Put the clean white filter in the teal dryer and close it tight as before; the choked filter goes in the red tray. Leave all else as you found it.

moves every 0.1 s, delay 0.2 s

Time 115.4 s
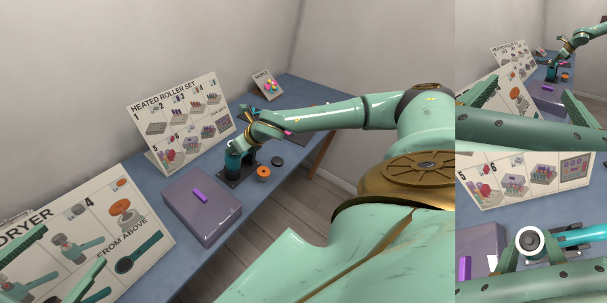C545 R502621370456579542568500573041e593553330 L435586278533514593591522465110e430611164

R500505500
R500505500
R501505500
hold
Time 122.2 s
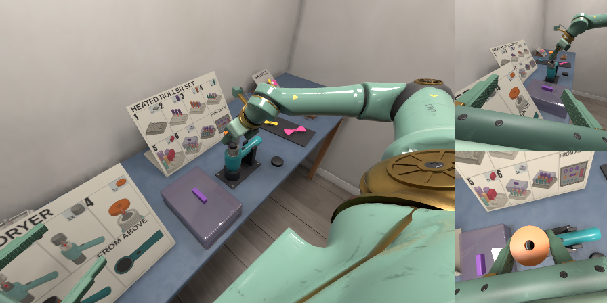C545 R500609370461584538568499573051e591551331 L435586278533514593591522465110e430611164

R502503500
R502504500
R502504501
R502505501
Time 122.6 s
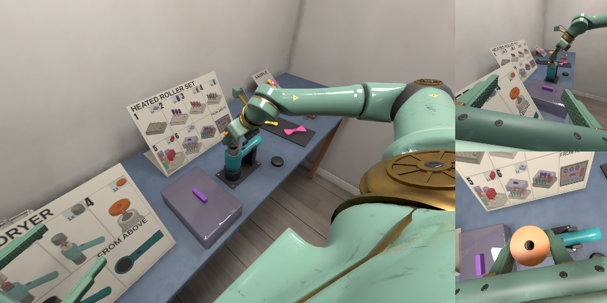C545 R501610370461584538568499573051e591551331 L435586278533514593591522465110e430611164

R502505501
R502505501
R502504500
R501504500
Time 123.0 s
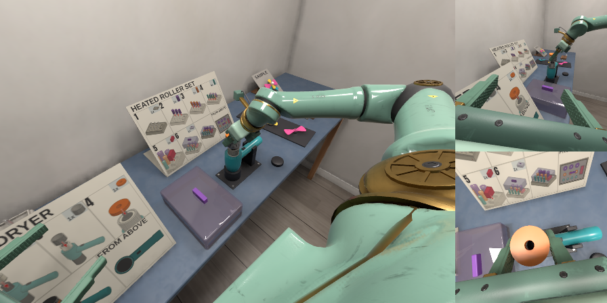C545 R501612371461584538568499573051e591552331 L435586278533514593591522465110e430611164

R500505500
R500505500
R500505500
R500505500
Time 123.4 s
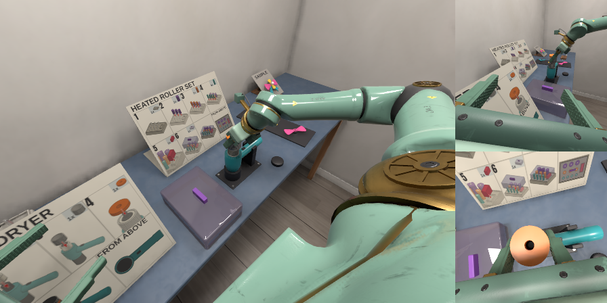C545 R502614371461584537568499573051e591552331 L435586278533514593591522465110e430611164

R500504500
R500504499
R500505499
R501505500
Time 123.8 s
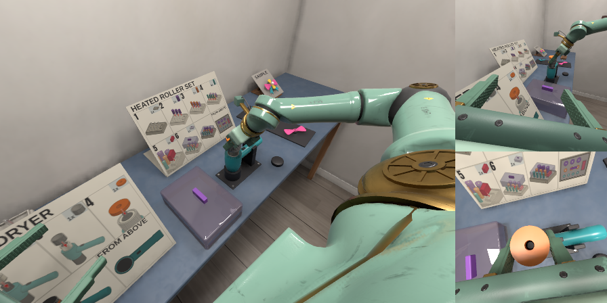C545 R502617371461584538568499573051e591553331 L435586278533514593591522465110e430611164

R501505500
R500505500
R500505500
R501505500500501500500
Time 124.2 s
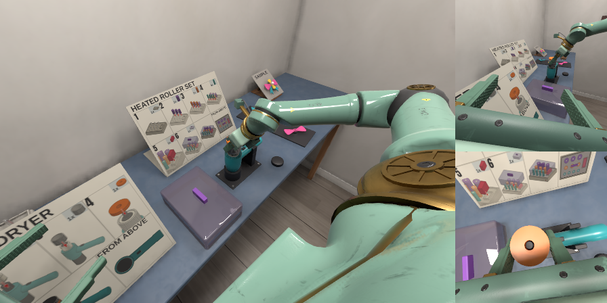C545 R502619371461584537568499573051e591554331 L435586278533514593591522465110e430611164

R500505500
R500505500
R500505500
R500505500
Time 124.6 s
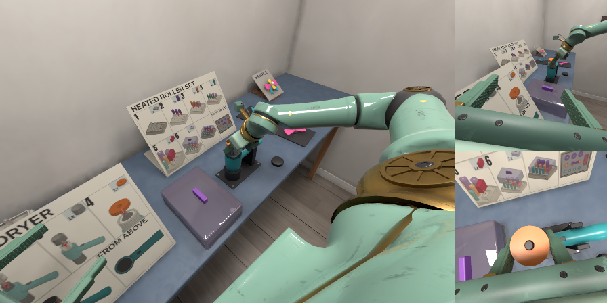C545 R502621371461584538569499572051e590555331 L435586278533514593591522465110e430611164

R501505500
R501504500
hold
hold
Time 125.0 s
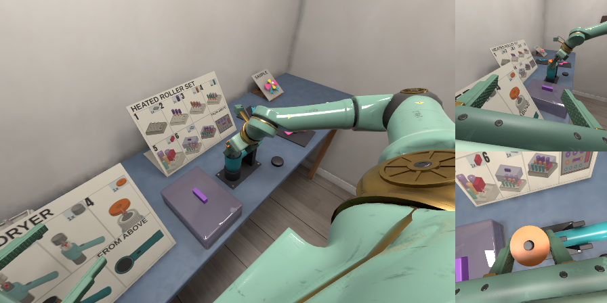C545 R502623371461584538569499573051e590556331 L435586278533514593591522465110e430611164

R500500500500500500500
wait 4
R500500500500500500518
hold
hold
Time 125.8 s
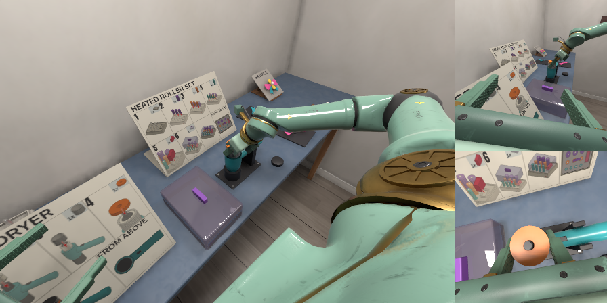C545 R502623371461584538569499573051e590556331 L435586278533514593591522465110e430611164

hold
R500496500
R501491499500499499500
R503480499500494495500
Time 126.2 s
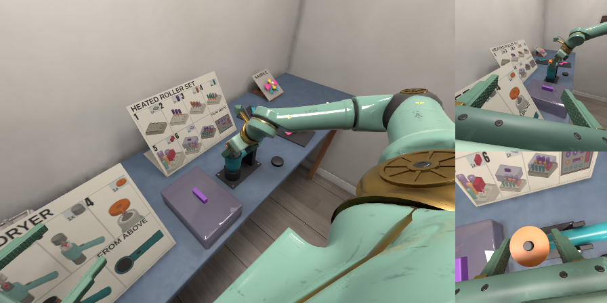C545 R502623371461584538569499573069e590556331 L435586278533514593591522465110e430611164

R507467500500487489500
R520469505500478484503
R538485511500471480500
R550504516499470480500
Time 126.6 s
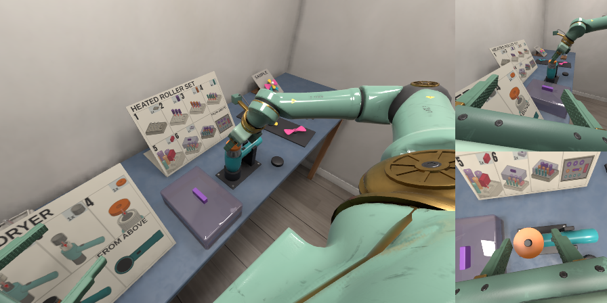C545 R506612372467589531552489585072e592550331 L435586278533514593591522465110e430611164

R553520517497474484500
R552528518497477487503
R551529518497477488500
R549531516496477488500
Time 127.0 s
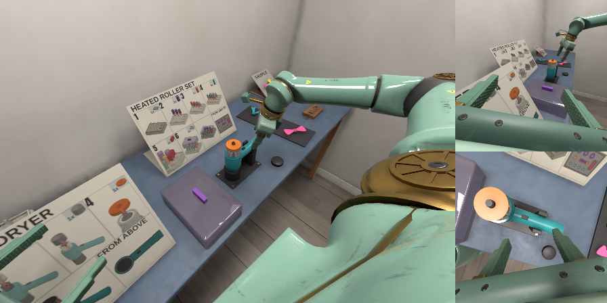C545 R529619380481597518510484598075e596547328 L435586278533514593591522465110e430611164

R546537514496476488500
R538540512496476489500
R526543507495478490500
R514537503495483493503
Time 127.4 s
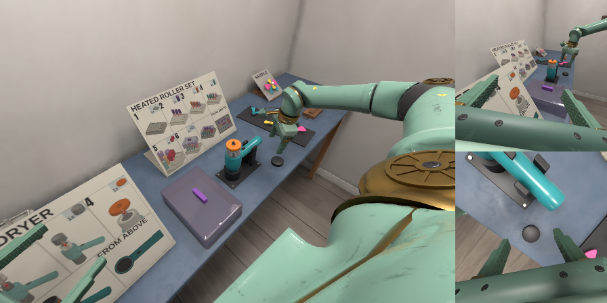C545 R549635386493600506472492596075e593552330 L435586278533514593591522465110e429611164

R505526501497488496500
R501514500499493497500
hold
hold
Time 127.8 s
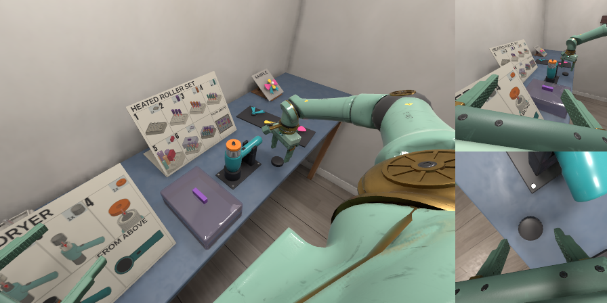C545 R553647387500600500454500589078e587558333 L435586278533514593591522465110e430611164

hold
R500500500
hold
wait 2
R500504499500500500497
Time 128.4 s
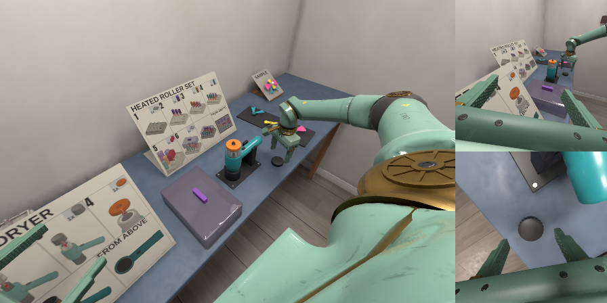C545 R553647387501600500454500589078e586558333 L435586278533514593591522465110e430611164

R500511499500500500491
R500518499
R501522500500500500497
R500519500
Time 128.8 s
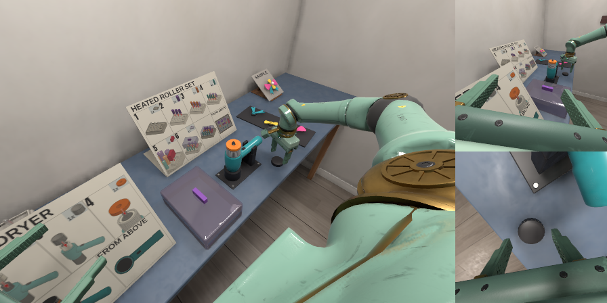C545 R553652387501600500454500589069e585561333 L435586278533514593591522465110e430611164

R500513500
R500506500
R500502500501500500460
R500500499500500500460
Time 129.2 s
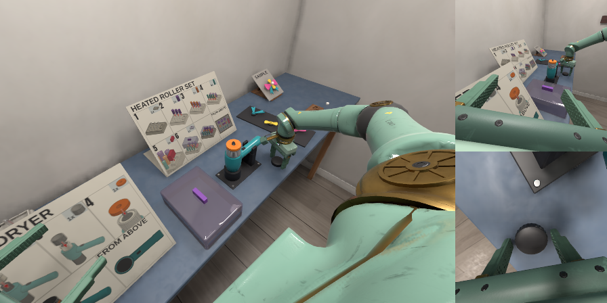C545 R553658387501600500453500589066e582564334 L435586278533514593591522465110e430611164

R500500499500500500490
R500500500500500500490
R500499500500500500490
R500494500
R500486500500497500500
